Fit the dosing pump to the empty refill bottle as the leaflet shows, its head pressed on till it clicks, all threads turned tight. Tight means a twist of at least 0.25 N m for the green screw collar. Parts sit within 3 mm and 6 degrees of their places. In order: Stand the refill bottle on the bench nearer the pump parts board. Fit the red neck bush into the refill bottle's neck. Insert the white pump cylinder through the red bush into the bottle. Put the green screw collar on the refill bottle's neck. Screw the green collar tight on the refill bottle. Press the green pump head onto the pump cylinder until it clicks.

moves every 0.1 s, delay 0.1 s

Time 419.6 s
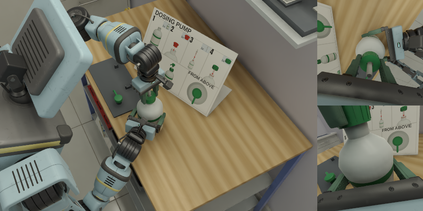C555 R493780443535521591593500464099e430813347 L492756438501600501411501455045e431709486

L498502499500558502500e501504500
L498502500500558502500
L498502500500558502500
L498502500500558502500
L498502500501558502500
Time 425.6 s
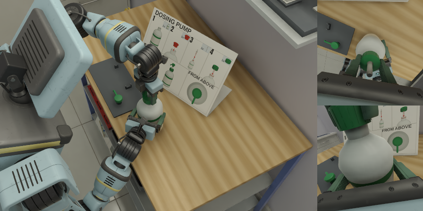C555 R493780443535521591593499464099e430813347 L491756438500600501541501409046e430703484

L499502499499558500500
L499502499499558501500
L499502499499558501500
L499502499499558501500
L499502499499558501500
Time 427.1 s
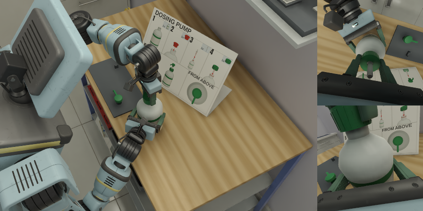C555 R493780443535521591593501464099e430813347 L491757438502600500472501596046e432714487

L498502500501557502500
L499502500501548502500
L499502500501537502500
L499501500501521501500
L499500501501507501514
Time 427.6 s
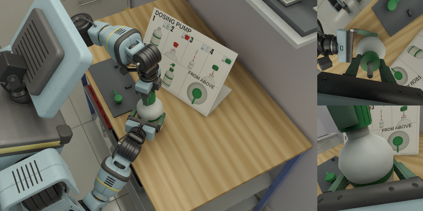C555 R493780443535521591593500464099e430813347 L491757438501600499547500588046e432715487

hold
L499500500501500501500
hold
L500500500500498500500
L500500500500489500500
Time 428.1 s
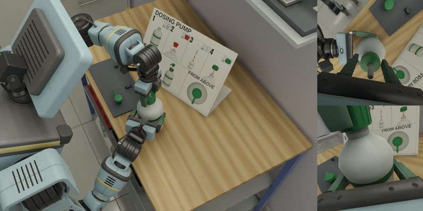C555 R493780443535521591593500464099e430813347 L491757438500600500547500588060e432715486

L500500500500477500500
L500500500500463500500
L500500500500453500500e498493500
L500500500500449500500
L500499500500448500500
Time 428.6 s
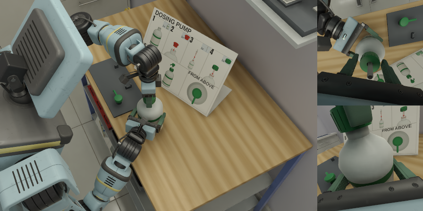C555 R493780443535521591593500464099e430813347 L491757438500600500478500597060e432713486

L500499500500447500500
L500500500500447500500
L500501500500448500500
L500500500500448500500
L500500500500448499500
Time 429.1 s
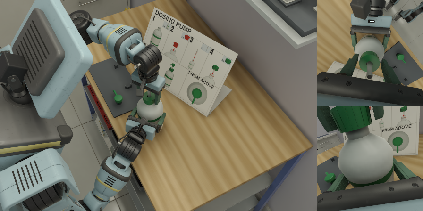C555 R493780443535521591593500464099e430813347 L491757438499600500406499534060e432711486

L500500500500447499500
L500500500500447500500e497492500
L500500500499448500500
L500500499500448500500
L499500500500447500500
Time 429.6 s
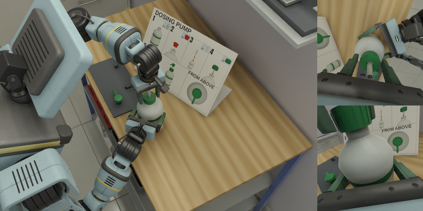C555 R493780443535521591593500464099e430813347 L491757438500600500421500439060e431708486

L500499500500447500500
L500500500500448500500
L500500500500448500500
L500500500500448500500e498491498
L500499500500448500500
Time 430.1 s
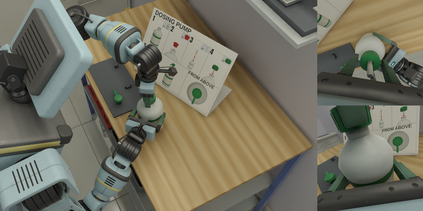C555 R493780443535521591593500464099e430813347 L491757438499600500509500400060e430705485

L500500500500449500500
L500500500500456500500
L500500500500466500500
L500500499500481500500
L500500500
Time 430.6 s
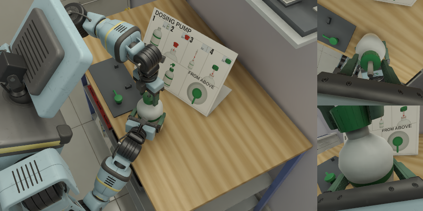C555 R493780443535521591593500464099e430813347 L491757438500600500572500430060e429702484

hold
hold
L500500500500500500460
L500500500500500500460
L500500500500500500460
L499500500500500500460
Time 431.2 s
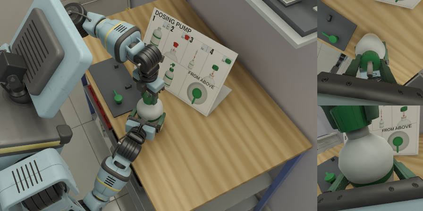C555 R493780443535521591593500464099e430813347 L491757438500600500572500431046e429702484

L499500500500500500490
L500500500500500500490
L500500500500506500490
L500501500500517500500
L499501500500531500500
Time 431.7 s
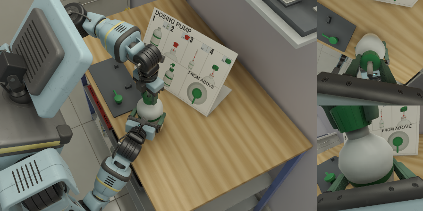C555 R493780443535521591593500464099e430813347 L491757438500600500563500423046e429702484

L499501500500544500500
L499501500500551500500e501505502
L499501500500553500500
L499501500500553500500
L500501499499554500500
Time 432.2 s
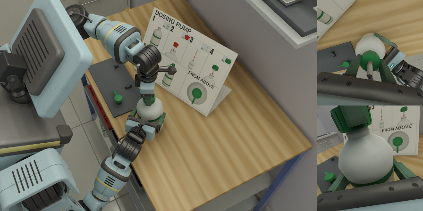C555 R493780443535521591593499464099e430813347 L491757438500600501476501403046e430705485

L500501499499554501500
L499501499499554501500
L499501499499554501500
L499501500499554501500
L499501500499553501500
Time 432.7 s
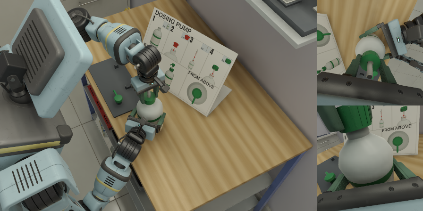C555 R493780443535521591593499464099e430813347 L491757438501600501404501471046e431710486

L498501499499553502500
L498501499499554502500e501503500
L498501499499554502500
L498501500500554502500
L498501500500554502500
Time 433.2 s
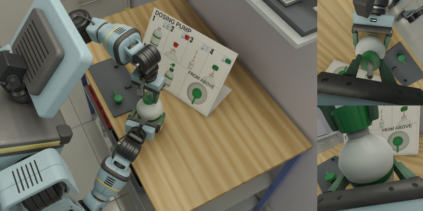C555 R493780443535521591593500464099e430813347 L491757438502600500425501566046e431712487

L498501500500549502500
L498501500501540502500
L498501500501527502500
L498501500500512503500
hold
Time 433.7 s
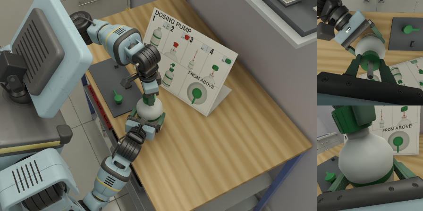C555 R493780443535521591593500464099e430813347 L491757438501600500478501597046e432714487

L498501500501500502500
hold
L498501500501503502500
L498501501500510502500
L499501501500511501500
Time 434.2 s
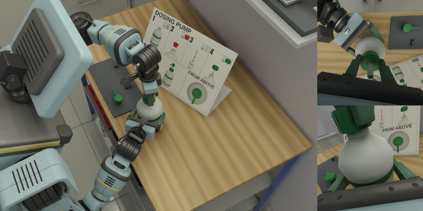C555 R493780443535521591593500464099e430813347 L491757438501600500485500599046e432714487

L499501501501506501500
hold
hold
L498501500500506501500
L498501500500512501500
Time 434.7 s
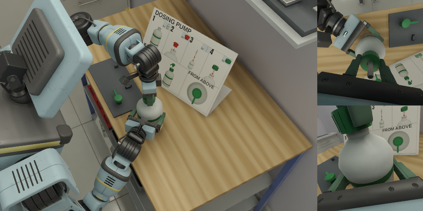C555 R493780443535521591593499464099e430813347 L491757438501600500495500600046e432714487

L499501500501509501500
hold
hold
hold
L499501501500506501500
L499501501500510501500
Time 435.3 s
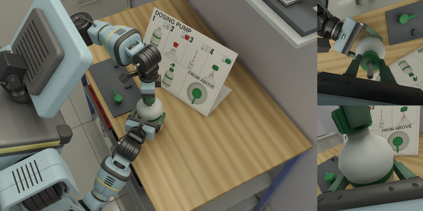C555 R493780443535521591593499464099e430813347 L491757438501600500504500600046e432715487

L499501501500507501500
hold
L499501501501502501500
hold
L500500500500500500500
hold
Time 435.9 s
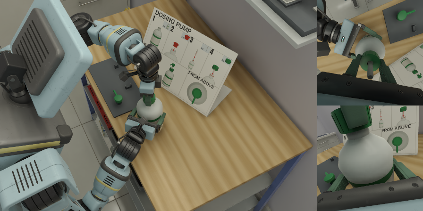C555 R493780443536521591593499463099e430813347 L492757438501600499512501599046e432715487

hold
hold
L500500500
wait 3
L500500500500500500516
hold
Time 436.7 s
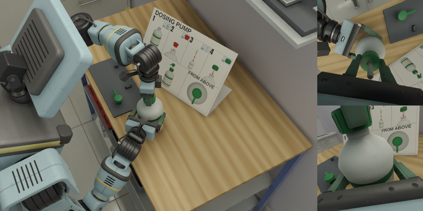C555 R493780443536521591593499464099e430813347 L492757438501600499511501599047e432715487

hold
hold
hold
L499495500501501501500
L498486501
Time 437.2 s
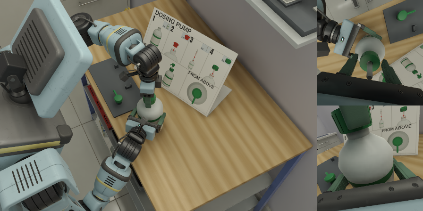C555 R493780443535521591593500464099e430813347 L492756438500600500512500599062e432714486

L498476500
L498468500499498500492
L492465502496488499500
L483466506493474497500
L474481511490464497500
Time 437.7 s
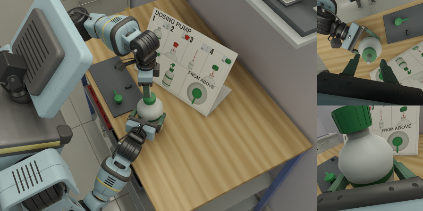C555 R493780443535521591593500464099e430813347 L488740439503600495492505600054e428707490

L469502515487459499500
L468520519484456501500e466518552
L467530522482454503500e458525554
Re500500500 L467537525481453505500e452530551
L469542527480453507500e448535545
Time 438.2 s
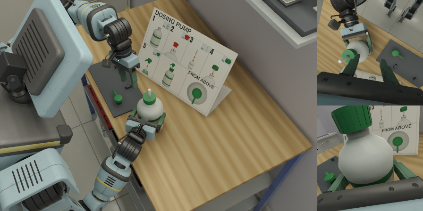C555 R493780443535521591593500464099e430813347 L470750450514595472422528555054e408717517

L472545529478454510500e443536539
L475547531477456512500e441535531
L479548529478459514500e445532522
L484547526479464514500
L491540518483472511500
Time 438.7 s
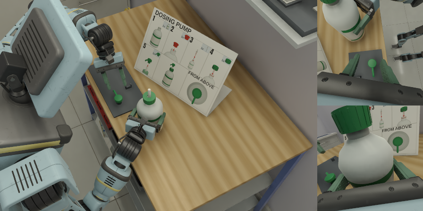C555 R493780443535521591593500464099e430812347 L458775466525583451405511471054e378735533

L497529508489483507500
L500516502495492504500
L500506500498497502500
hold
hold
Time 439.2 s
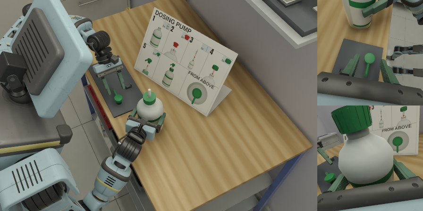C555 R493780443535521591593500464099e430813347 L457784468527580446411500454054e373740534

L500501500
L501506498
L502512496501501500500
L503519493
L504524492500501499500
L503522493500501499500
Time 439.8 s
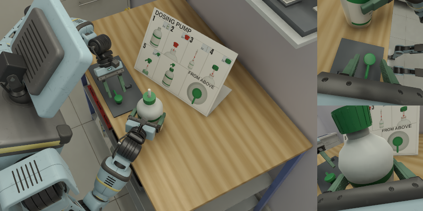C555 R493780443535521591593500464099e430813347 L458790466527580446411500455054e375744532

L502516495
L501508498
L500502499
hold
hold
L500500500500500500460
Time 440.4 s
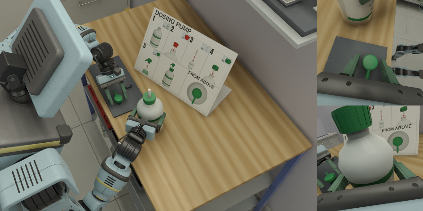C555 R493780443535521591593500464099e430813347 L459796464527580446410501456054e377746532

L500500500500500500460
L500500500500500500460
L500500500500500500464
L500498500e501495501
L500491500
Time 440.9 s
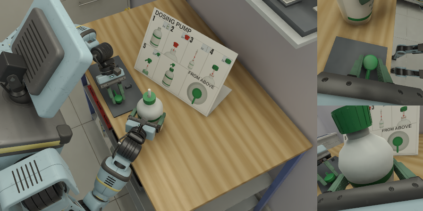C555 R493780443535521591593500464099e430813347 L459796464527580446410501456034e377745532

L500482500
L502471500
L506461499
L514450496500495500500
L522444494500488500500e518473497
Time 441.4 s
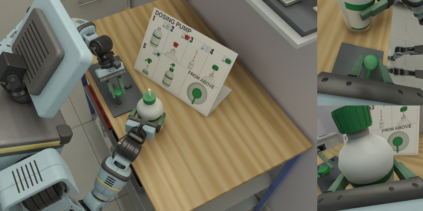C555 R493780443535521591593500464099e430813347 L461781464528580447411501455034e380738532

L528444491500482500500e522469495
L531447488499477500500e526467491
L531451485499473500500e528469488
L529454483500470499500e530465484
L525460481500467500500e531463479
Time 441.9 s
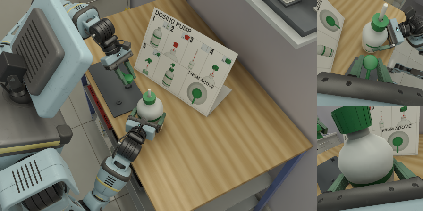C555 R493780443535521591593500464099e430813347 L476752457546580462436500423034e394720526

L522464478499466500500e533462473
L517470475499464499500e533460467
L512474474499462499500e533458459
L506479471499460500500
L501485469499459500500
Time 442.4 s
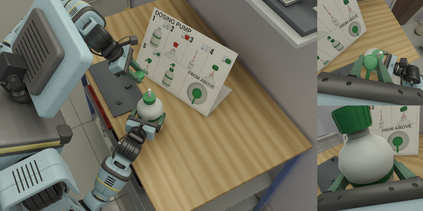C555 R493780443535521591593500464099e430813347 L486735444560580500499500400034e412698506

L497494471500460500500
L495502477500463500500
L498510488499473500500
L502512498499484500500
L503509502500492500500
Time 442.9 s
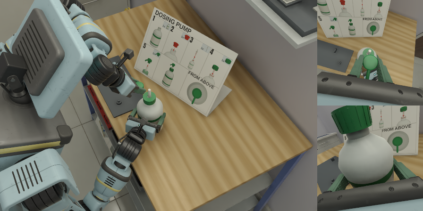C555 R493780443535521591593500464099e430813347 L485735433549580535559500419034e424691483

hold
hold
hold
L503504503
L508507507499500500500
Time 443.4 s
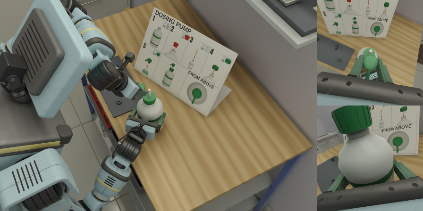C555 R493780443535521591593500464099e430813347 L485736433547580538562500422034e425691482

L512505510
L514502511e499501504
L512502510
L510501508
L506503505
